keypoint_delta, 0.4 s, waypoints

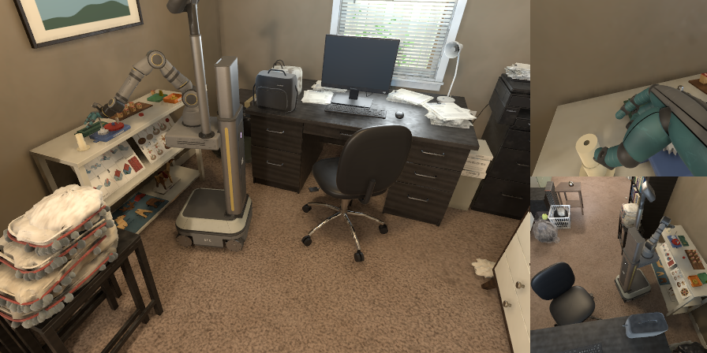R -957 715 1570, -65 62 -44, -56 0 83, 31, tips 13 10 104, 13 69 105, 6 37 62. Base. Camera 1644, 0 56 83, 100 0 0

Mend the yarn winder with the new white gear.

R485517489500499502504499494t500499500i500500500m500500500 B500500500
